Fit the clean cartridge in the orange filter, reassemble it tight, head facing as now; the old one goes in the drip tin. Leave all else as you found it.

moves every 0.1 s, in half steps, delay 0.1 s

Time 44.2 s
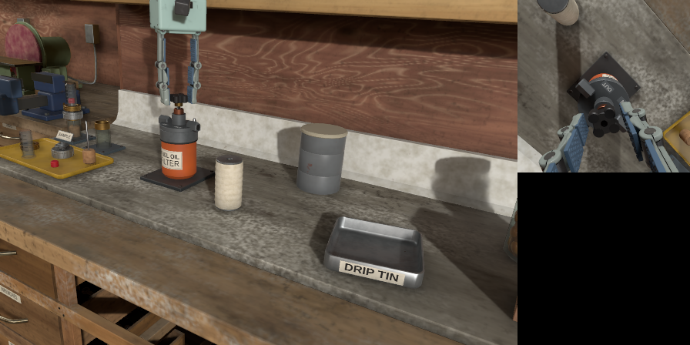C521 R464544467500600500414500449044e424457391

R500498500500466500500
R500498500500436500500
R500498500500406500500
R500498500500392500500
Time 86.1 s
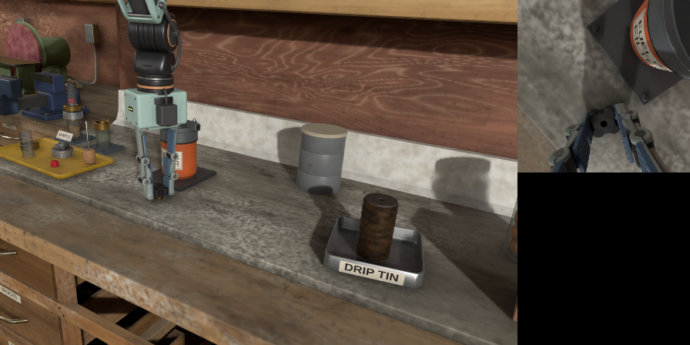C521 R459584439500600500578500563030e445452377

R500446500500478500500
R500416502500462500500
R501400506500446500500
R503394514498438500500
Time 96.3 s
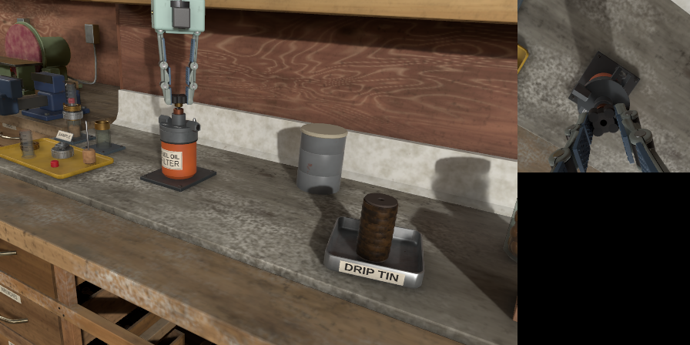C521 R464545467500600500595500532030e440457384

R500500502500610500500
R500500502500610498500
R500500502500610498500
R500500502500612500500
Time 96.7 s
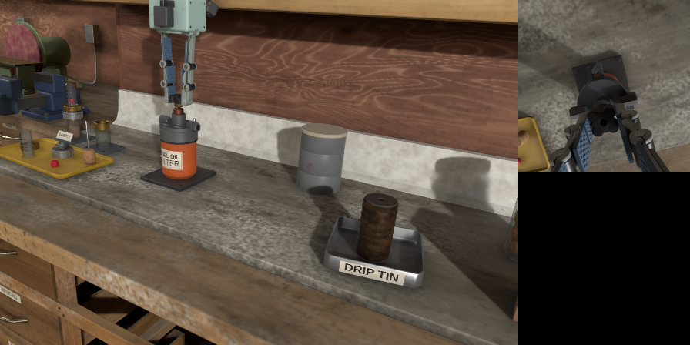C521 R464545467500600500581500442030e436456386

R502500502500612498500
R502500502500612498500
R502500502500612498500
R502500502500610498500
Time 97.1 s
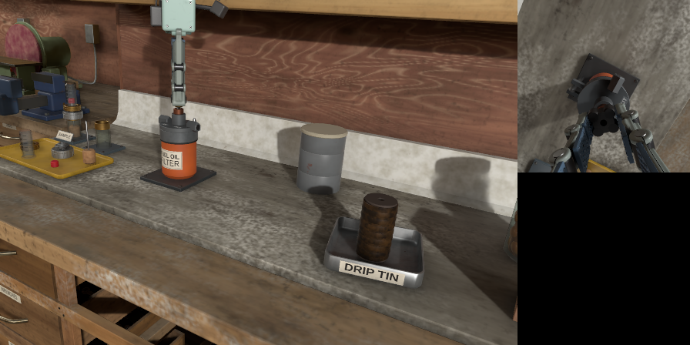C521 R464545467500600500511500401030e432456388

R502500502500610498500
R502500500500610498500
R502500500500594500500
R502500500498574500500
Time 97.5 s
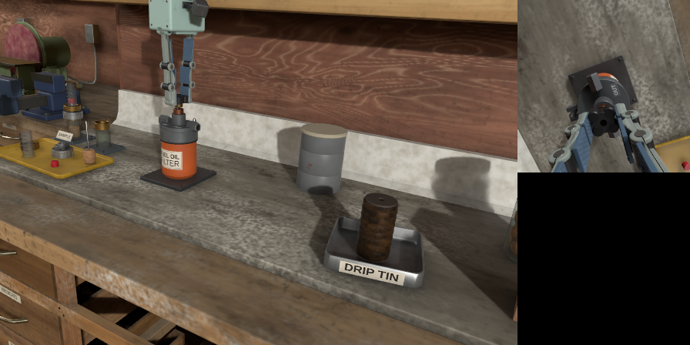C521 R464545467500600501443500418030e427456389

R502500500498542500500
hold
hold
hold
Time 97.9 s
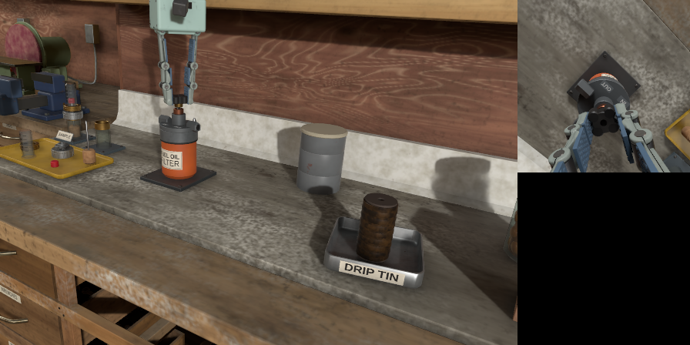C521 R464545467500600501412500452030e425456390

R500500500498496500518
R502500500498488500500
R500500500500464500500
R498502500500438500500
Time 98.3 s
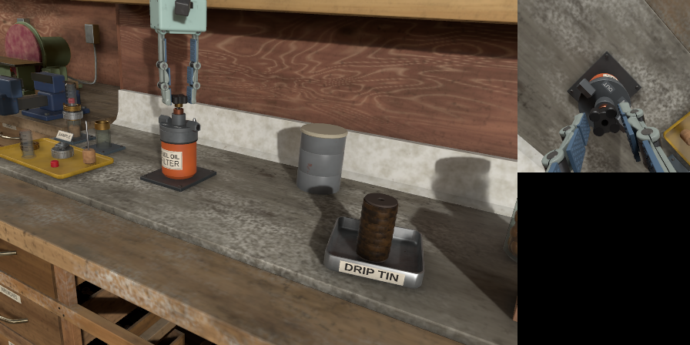C521 R465545467500600500416500446046e426457390

R500500498500414500500
R500500500500398500500
R500500500500390500500
R500500500500390500500
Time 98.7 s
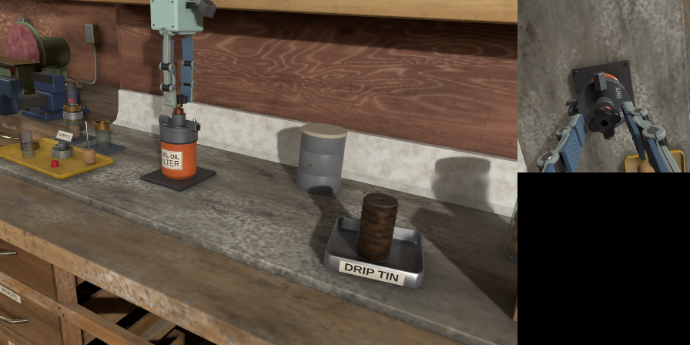C521 R464545467500600501468501405048e429456389

R500500500498390500500
R500500500498390500500
R500502500500390500500
R500500500500388500500
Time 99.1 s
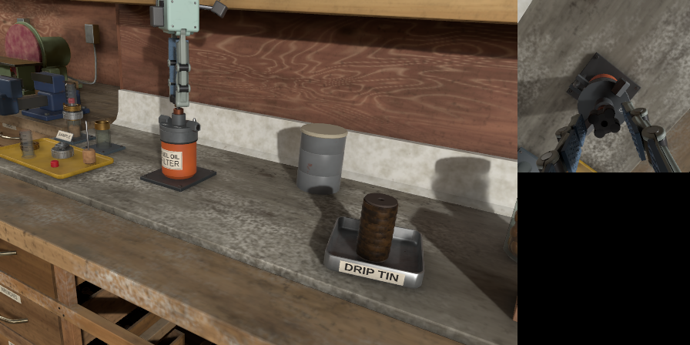C521 R464545467500600500540500408048e433456387

R500500500500390500500
R500500500500390502500
R500500500500388502500
R500500500500388500500
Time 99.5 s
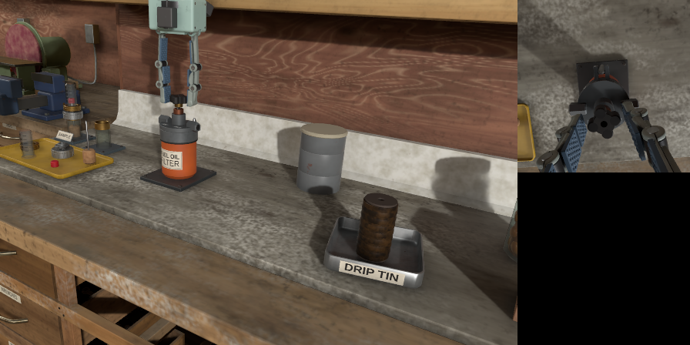C521 R464545467500600500597500478048e437456385

R500500500500388500500
R500500500500390500500
R500500500500390500500
R500502498500390500500
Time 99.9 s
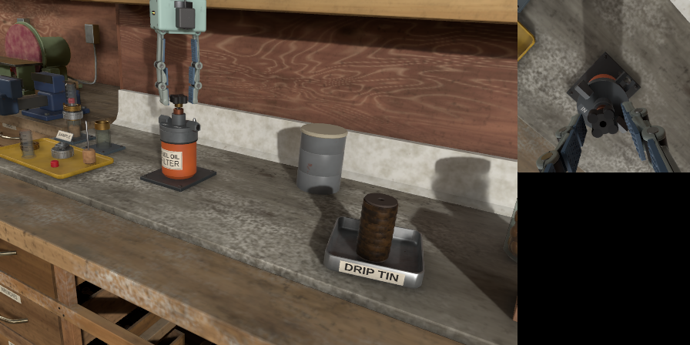C521 R465545467500600500582500558048e442457384

R500500500500388500500
R500500500500388500500
R500500500500388500500
R500500500500392500500
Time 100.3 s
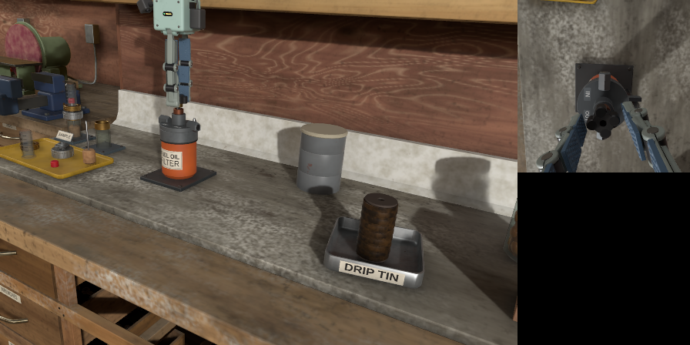C521 R464545467500600500511500599048e446459383

R500500500500408500500
R500500500500428500500
R500500500500460500500
R500500500500486500500
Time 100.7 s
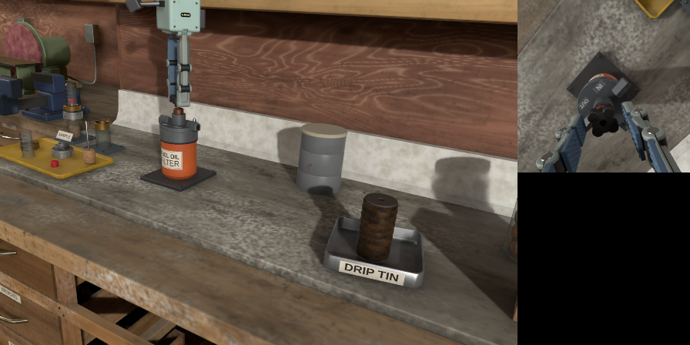C521 R464545467500600500454500589048e449460382

hold
hold
R500500500500504500460
R500500500500512500460
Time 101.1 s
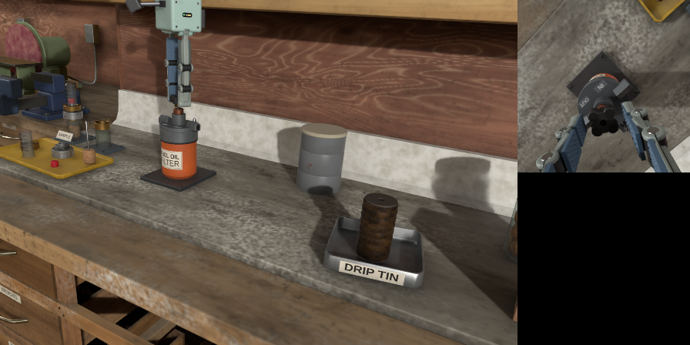C521 R464545467500600500449500586048e450460382

R500500500500536500460
R500500500500560500463
R500500500500584500500
R500500500500602500500
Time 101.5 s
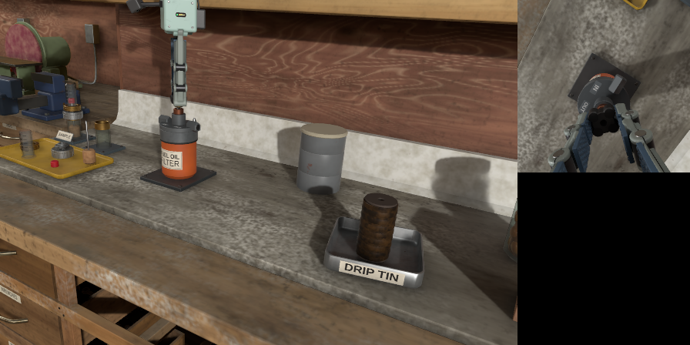C521 R464545467500600500480500598030e448460382

R500500500500610500500e487494505
R500500502500610500500
R500500502500612498500
R498500502500612498500
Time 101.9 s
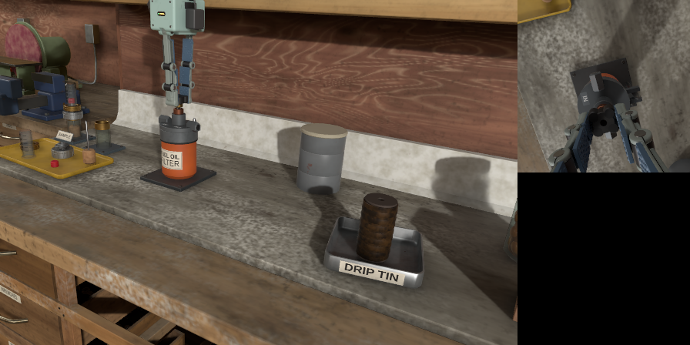C521 R464545467500600500558500582030e445458383

R500500502500612500500
R500500502500612498500
R500500502500610498500
R500500502500612500500
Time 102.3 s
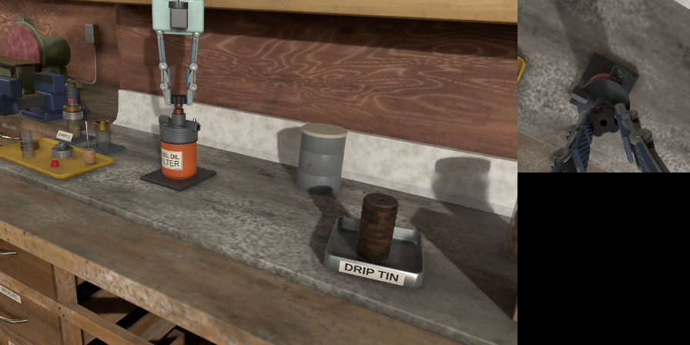C521 R464545467500600500599500511030e440457384

R500500502500612498500
R500500502500610498500
R500500502500612500500
R500500502500612500500
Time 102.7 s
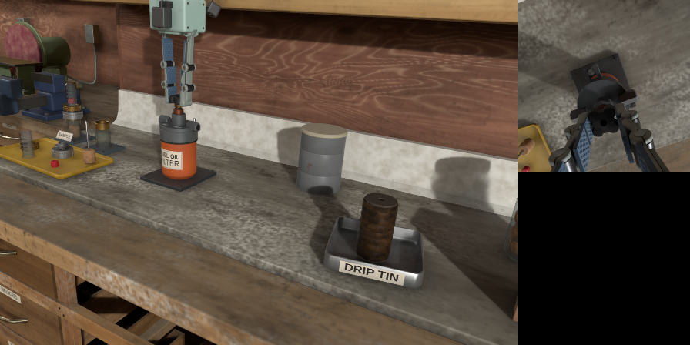C521 R464545467500600500575500433030e436456386

R500500502500610498500
R502500502500610500500
R502500502500610500500
R502500502498612500500
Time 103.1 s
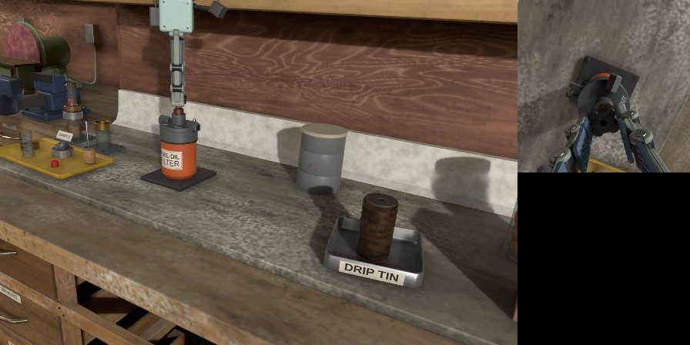C521 R464545467500600501501501400030e432455388

R502500502498612500500
R502500500500610500500
R502500500500592500500
R502500500498574500500
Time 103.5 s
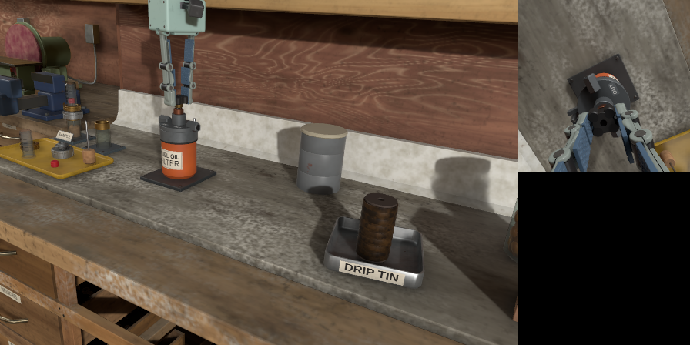C521 R464545467500600501428500431030e427456389

R502500500500542500500
hold
R502500500498502500500
hold
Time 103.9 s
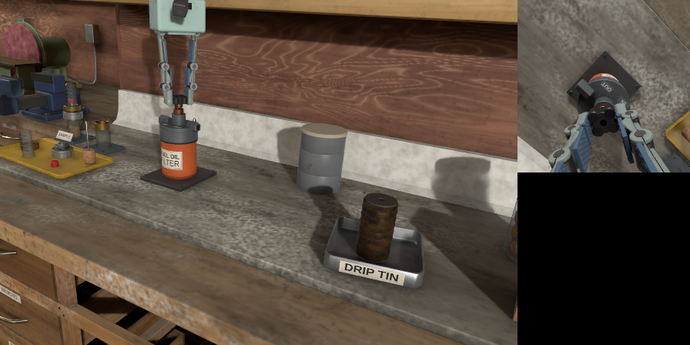C521 R464545467500600501413500451030e425456390

hold
R502500500500496500518
R502500500500488500500
R500500500498464500500
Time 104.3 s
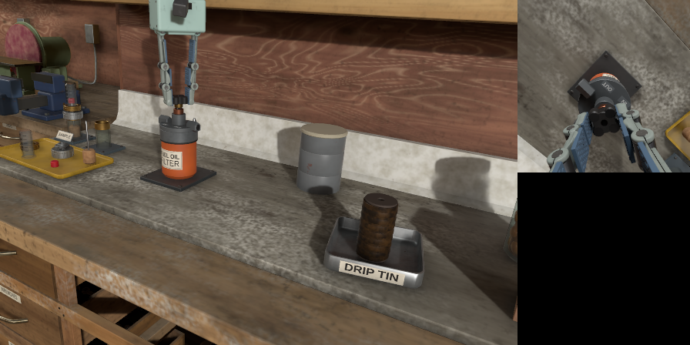C521 R465545467501600501413501450037e425456390

R498502500498438500500
R500500500498414500500
R500500498500398500500
R500500500500390502500
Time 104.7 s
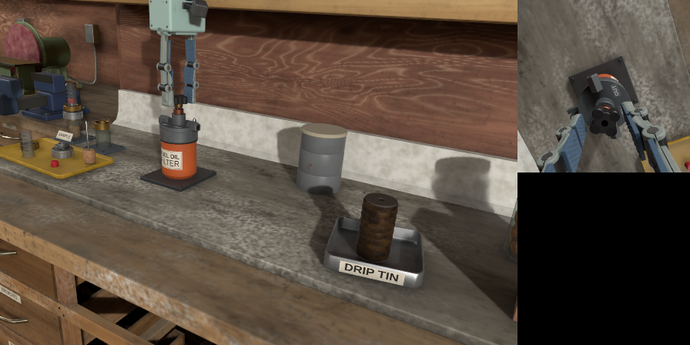C521 R464545467500600500450500414048e428456390

R500500500500390500500
R500500500500390500500
R498500500500390500500
R500500500500390500500
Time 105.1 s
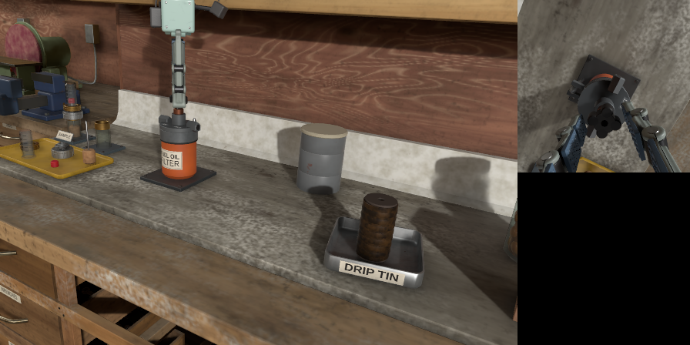C521 R464545467500600500530500405048e432456388

R500500500500390500500
R500500500498388500500
R502500500498390500500
R500502500500388500500
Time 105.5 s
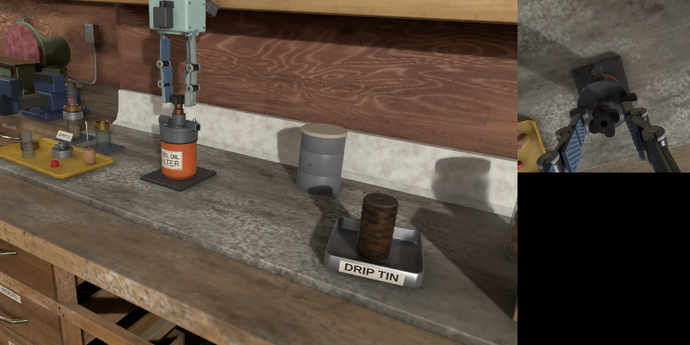C521 R464545467500600500591500458048e436456386

R500500500500388500500
R500498500500388500500
R500500500500390502500
R500502500500390500500
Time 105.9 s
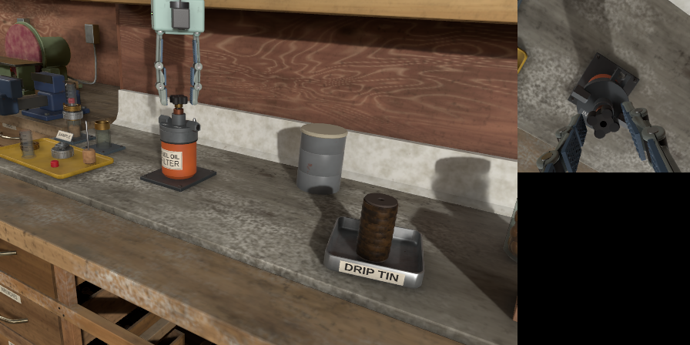C521 R464545467500600500595499531048e441457384

R500500500500390500500
R500500500500390500500
R502500500500390500500
R500500500500388500500
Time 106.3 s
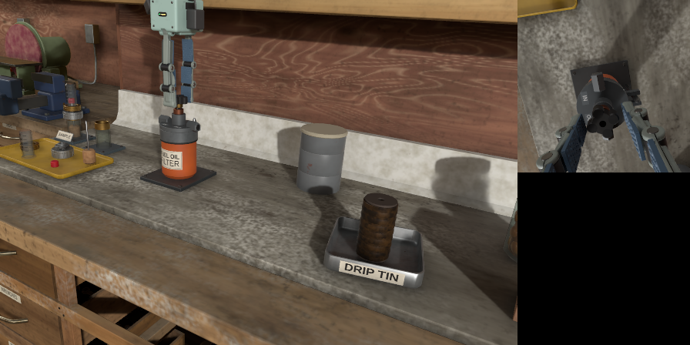C521 R464545467500600500532500595048e445458383

R498500500500392500500
R500500500500406500500
R500500500500428500500
R502500500500458500500
